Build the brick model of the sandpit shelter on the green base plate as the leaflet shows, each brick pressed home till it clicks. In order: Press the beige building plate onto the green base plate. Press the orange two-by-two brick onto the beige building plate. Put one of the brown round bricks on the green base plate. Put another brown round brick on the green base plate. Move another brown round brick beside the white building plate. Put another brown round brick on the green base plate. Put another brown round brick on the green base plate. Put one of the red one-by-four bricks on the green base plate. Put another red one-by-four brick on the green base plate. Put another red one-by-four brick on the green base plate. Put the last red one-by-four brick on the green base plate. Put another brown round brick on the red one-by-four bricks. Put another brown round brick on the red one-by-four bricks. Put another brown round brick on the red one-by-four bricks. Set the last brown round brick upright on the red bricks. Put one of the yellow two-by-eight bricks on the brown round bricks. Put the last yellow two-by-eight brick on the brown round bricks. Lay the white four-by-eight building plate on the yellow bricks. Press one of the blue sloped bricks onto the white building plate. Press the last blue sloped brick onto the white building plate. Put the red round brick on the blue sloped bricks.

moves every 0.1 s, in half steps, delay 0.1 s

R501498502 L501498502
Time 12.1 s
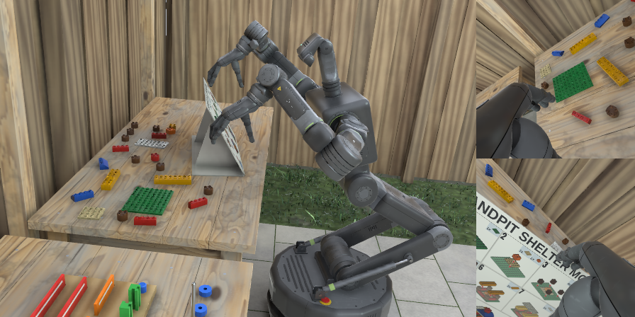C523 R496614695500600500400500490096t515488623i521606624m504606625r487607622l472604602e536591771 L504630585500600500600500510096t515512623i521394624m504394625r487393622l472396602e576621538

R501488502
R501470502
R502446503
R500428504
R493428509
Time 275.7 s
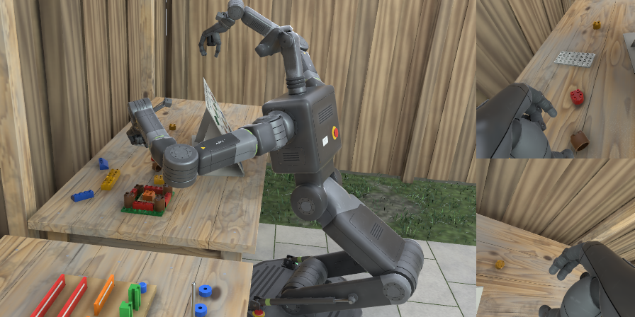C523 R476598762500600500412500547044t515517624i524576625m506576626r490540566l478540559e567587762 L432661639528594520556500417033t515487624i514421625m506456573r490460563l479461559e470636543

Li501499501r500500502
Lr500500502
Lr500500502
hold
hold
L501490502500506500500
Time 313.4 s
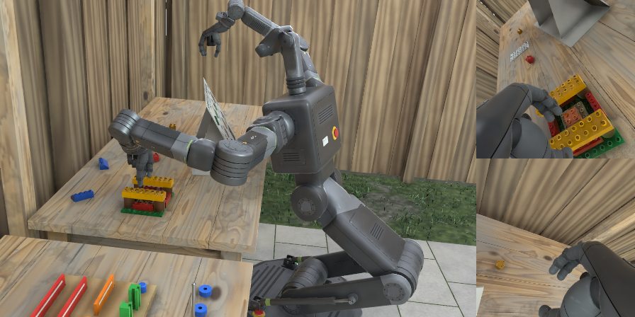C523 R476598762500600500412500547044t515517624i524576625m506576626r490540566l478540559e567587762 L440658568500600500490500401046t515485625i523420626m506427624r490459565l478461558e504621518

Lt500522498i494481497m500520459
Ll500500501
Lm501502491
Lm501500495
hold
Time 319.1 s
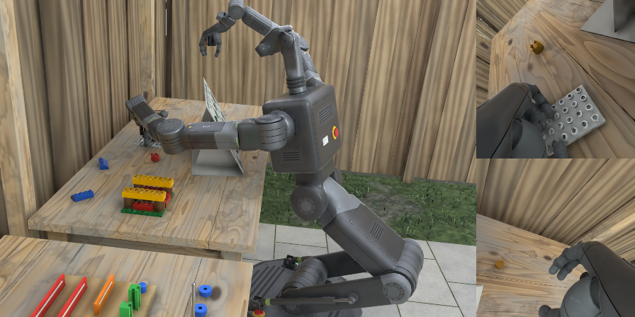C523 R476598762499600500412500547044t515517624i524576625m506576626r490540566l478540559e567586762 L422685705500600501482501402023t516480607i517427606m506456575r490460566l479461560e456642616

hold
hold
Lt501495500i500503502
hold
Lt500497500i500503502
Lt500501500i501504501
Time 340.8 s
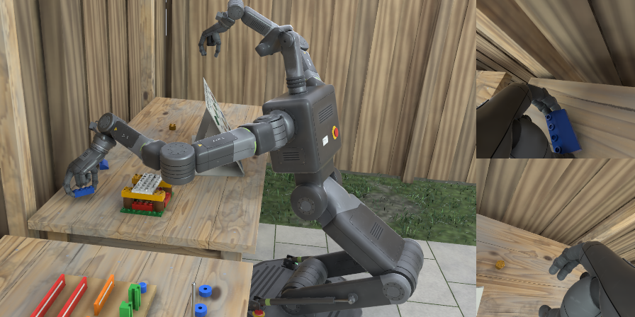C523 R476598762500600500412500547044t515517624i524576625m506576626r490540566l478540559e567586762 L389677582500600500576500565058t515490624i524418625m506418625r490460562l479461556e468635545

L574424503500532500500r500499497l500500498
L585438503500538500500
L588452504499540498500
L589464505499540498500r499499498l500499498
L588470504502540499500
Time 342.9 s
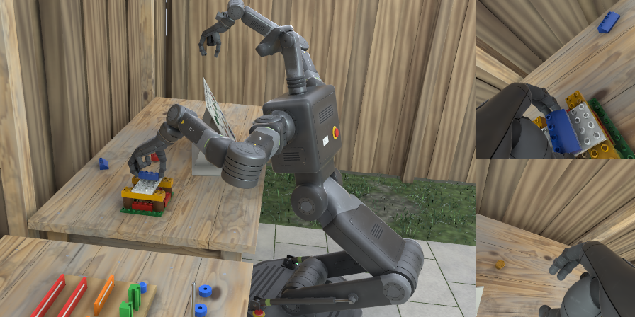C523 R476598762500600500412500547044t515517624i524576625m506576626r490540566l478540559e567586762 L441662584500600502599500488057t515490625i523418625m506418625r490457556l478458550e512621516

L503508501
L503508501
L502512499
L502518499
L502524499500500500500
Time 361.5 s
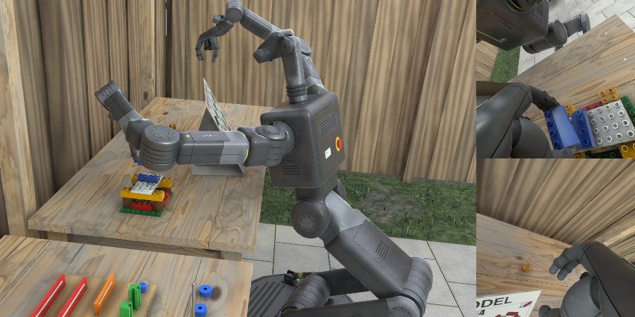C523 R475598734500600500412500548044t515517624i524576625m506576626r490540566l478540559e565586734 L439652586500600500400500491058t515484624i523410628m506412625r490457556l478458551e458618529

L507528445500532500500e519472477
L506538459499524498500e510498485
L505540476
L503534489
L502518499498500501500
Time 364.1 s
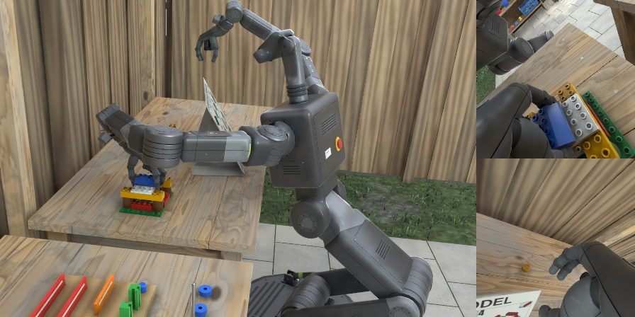C523 R474598735500600500412500548044t515517624i524576625m506576626r490540566l478540559e565587734 L439667577500600500401500516059t516484624i523409628m506412625r490457556l478458551e460615525

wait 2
L502504499t501484497i500504500m500510499
L502502499t500499500i500501500m500501500
L502500499t500501500i500499500m500499500
L502496499t500501500i500499500m500499500
L502486499t500501500i500498500m500499500
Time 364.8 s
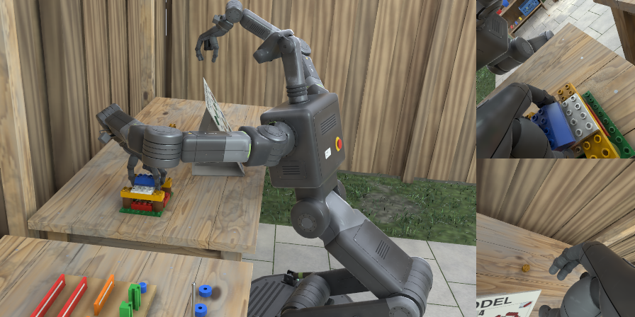C523 R474598734500600500412500548044t515517624i524576625m506576626r490540566l478540559e565587734 L439668577500600500401500516063t516487624i523407628m506410625r490457556l478458551e460616525

L502472499t500502500i500498500m500498500
L502462499t500509500i500493499m500495501r500502503l501502502e503482501
L502460499t500512500i500492498r500503504l500501503
L502472499i500492498m500499500r500502506l501502506
L503486501m500502500l500501504
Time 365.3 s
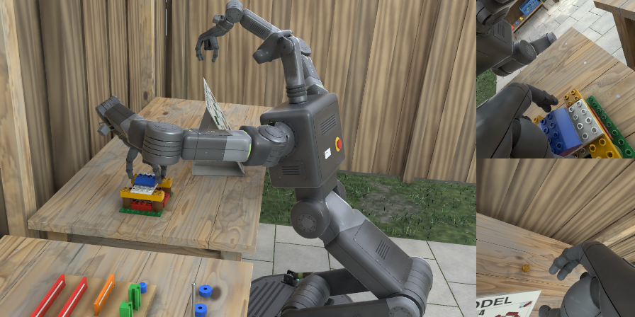C523 R475598734500600500412500548044t515517624i524576625m506576626r490540566l478540559e565587734 L438661577500600500401500516079t515497624i524400626m506405626r490459559l478459553e461613525

Lt500501500i500498499l500500502
Li500499500r500500502l500500502
Li500501500r500500502
Li500499499r500500502
Li500502500r500500502l500500501
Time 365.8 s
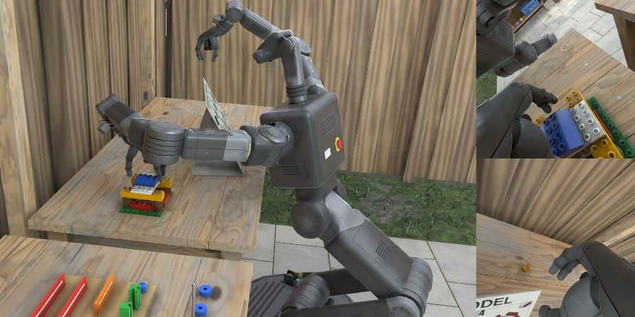C523 R474598734500600500412500548044t515517624i524576625m506576626r490540566l478540559e565587734 L439660577500600500401500516081t515499624i523399626m506408625r490460564l478460558e461613525

L502500499i500504500
Li500505500
Li500505500l501501501
Li500504500
Li500503500
hold
Lt500494500i500504500m500505500
L504496500i500504500
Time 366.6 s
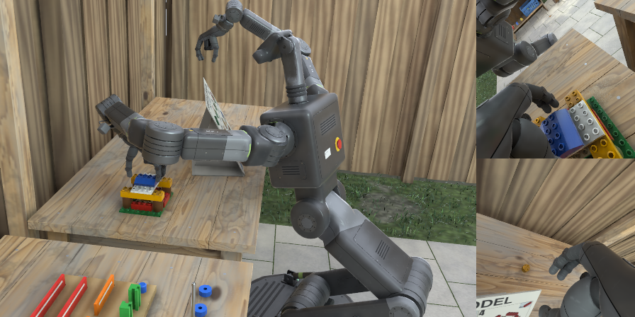C523 R474598734500600500412500548044t515517624i524576625m506576626r490540566l478540559e565587734 L439661577500600500401500516076t515499624i523407625m506408625r490460566l479461560e461613525

L504494500t500494500i500504500m500505500
Lt500495500i500504500m500505500
L503494501500498500500t499495500i500505500m500505500
L503494501t499495500i500505500m500505500
L503494501t500495500i500505500m500500499
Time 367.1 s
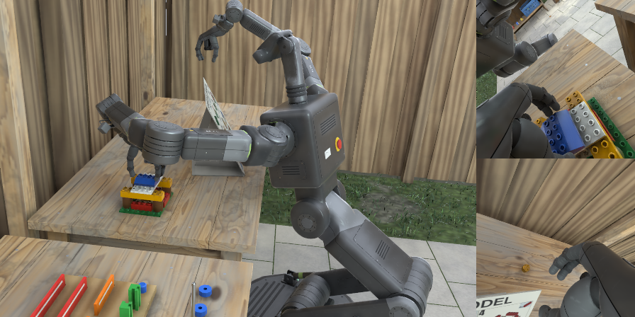C523 R474598734500600500412500548044t515517624i524576625m506576626r490540566l478540559e565587734 L439660577500600500401500515061t515490624i523414625m506415626r490460566l479461560e461613525

L503494501t500496500i500505500m500499500
L503494501t500496500i500505500
L504494500t500496500i500505500m500499500
L504494500501498502500i500505500
L504494500t500497500i501505500
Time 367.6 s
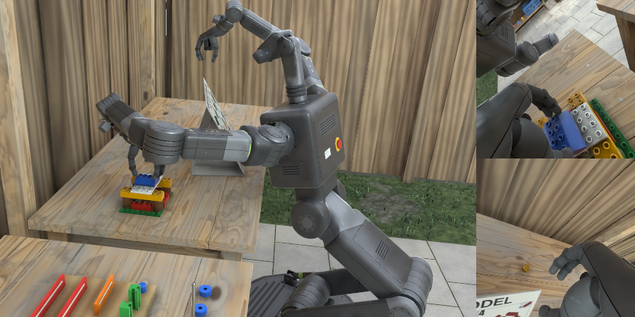C523 R474598734500600500412500548044t515517624i524576625m506576626r490540566l478540559e565587734 L439659577500600500401500515050t515484624i523422625m506415625r490460566l479461560e461612525

L503494501t500497500i501505500
L503494501t500497500i500505500
L503494501t500497500i500505500
L504494502500498500500t500497500i500506500
Lt500497500i500506500
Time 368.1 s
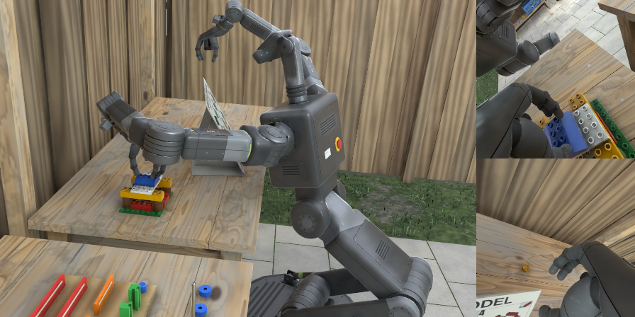C523 R474598734500600500412500548044t515517624i524576625m506576626r490540566l478540559e565587734 L439658577500600500401500514042t515479624i524430626m506415625r490460566l479461560e461612524

L504494500t500497500i500506500
L504494500t500497500i500506500
L504494500t500497500i500506500
L503500501t500497500i500506500
L503508501t500497500i500506500
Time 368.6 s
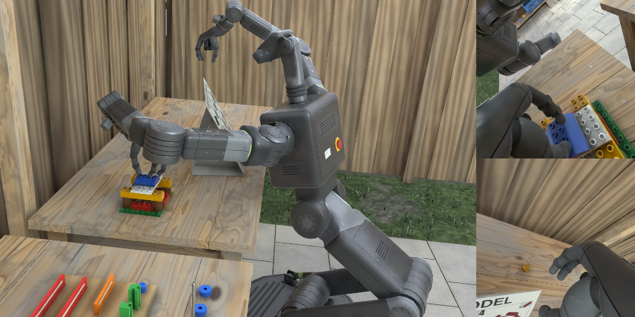C523 R474598734500600500412500548044t515517624i524576625m506576626r490540566l478540559e565587734 L440657577500600500401500513033t515475624i524439626m506415625r490460566l479461560e461612524

L502518499t500497500i500506500
L502522499t500497500i500506499
L502528499t500497500
L502532499i500503500
L503534498
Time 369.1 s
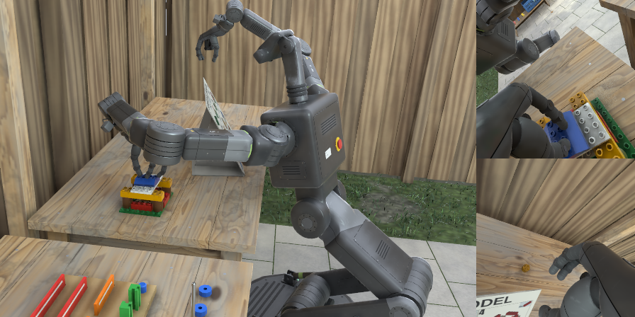C523 R475598734499600500412500548044t515517624i524576625m506576626r490540566l478540559e565587734 L440659578498600501401498513026t516473624i524448625m506415625r490460566l479461560e461613524

L502534496
L502526496
L502512496
L502496496
L503484498t499501500i499501499m500501500e499488505
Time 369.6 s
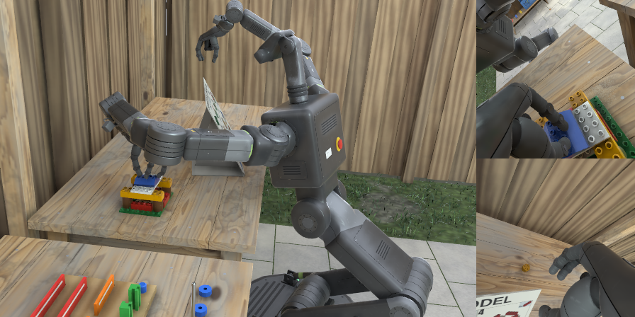C523 R475599735500600500412500548044t515517624i524576625m506576626r490540566l478540559e565587734 L440659578497600500401497513024t517472624i524450626m506415625r490460566l479461560e462613524

L505466497t499496499i499503499m500504500r500500499l500499499e499470505
L506446499t500491497i498505498m500507499r500500497l500500497e508450509
L504448500t501488497i498505498m500507499l501500497e508452509
L503468501t499500501i501497501m500503500r500500501l500500501e503468510
Lm500504501
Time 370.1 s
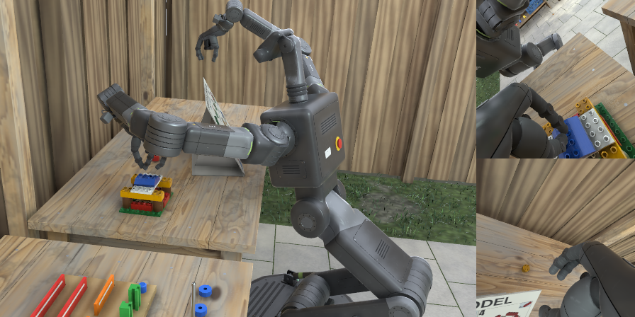C523 R475597734499600500412499548044t515517624i524576625m506576626r490540566l478540559e566586734 L440651577499600500401499513012t516464622i522454624m506421624r490460563l479461557e463606525

Lt500502502m500504501
Lt500498501m500504500
Lt500496500m500505500
Lt500495500m500505500
Lt500496500m500505500
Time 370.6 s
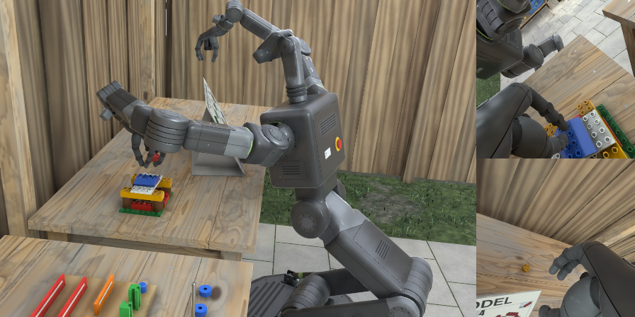C523 R475598734500600500412500548044t515517624i524576625m506576626r490540566l478540559e565586734 L440650577500600500401500513011t515465624i524450625m506427625r490460566l479461559e463605525

Lt500496500m500505500
Lt500496500m500505500
Lt500496500m500505500
L503504501m500505500
L503516501m500505500
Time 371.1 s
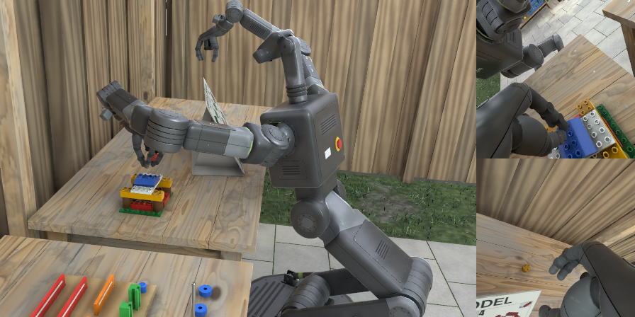C523 R474598734500600500412500548044t515517624i524576625m506576626r490540566l478540559e565586734 L440650577500600500401500513002t515459625i524449626m506435625r490460566l479461559e463605525

L500528500m500505500
L500534500m500505500
L502532499m500505500
L502526499m500505500
L502522499m500505500
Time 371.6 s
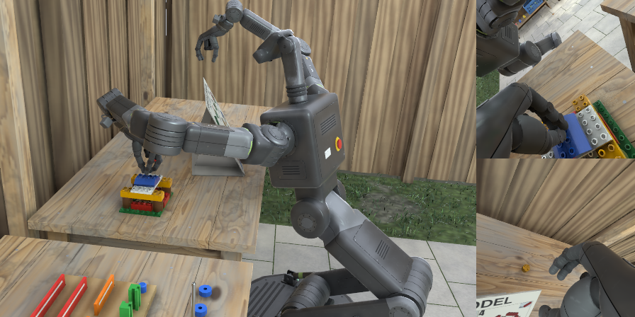C523 R474598734500600500412500548044t515517624i524576625m506576626r490540566l478540559e565587734 L440657578500600500401500513000t515458625i524449626m506443625r490460566l479461559e462607525

L503524501t500498499i499502499m500501499
L503528501t501492497i499504498m500502498r500500499l500500499
L502536499t501487495i498507497m500504497r500500497l501500497
L502538499t501486495i498508497m500505498e495508503
Lr500500497l501499497e497508502
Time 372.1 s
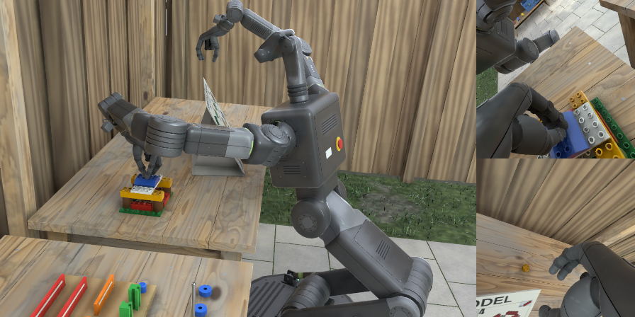C523 R475598735499600500412500548044t515517624i524576625m506576626r490540566l478540559e565586734 L440659578498600500401498513000t516456623i524449626m506447624r490460564l479461558e462608525

L505528497r500500497l500500498
L504514495m499504498r500500497l500500498
L504498495r500500497l500500498
L505484497r500500497l500499498
L506466499l500499498
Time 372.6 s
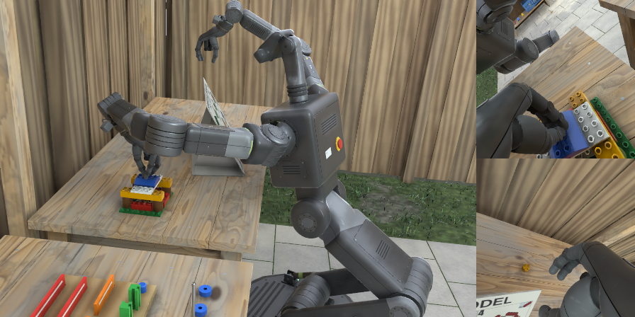C523 R474599735500600500412500548044t515517624i524576625m506576626r490540566l478540559e565587734 L439659578499600500401499513000t516454623i525449626m506448624r490460560l479460554e462608525

L504446500t500496498i498504499m500501500r500499497l500499498e505476504
L504448500t500499499i499502499m500499500r499499499
L503468501m500499500r499498500l500500501
Lt500498499r500499502
L500498500r500500502l501500502
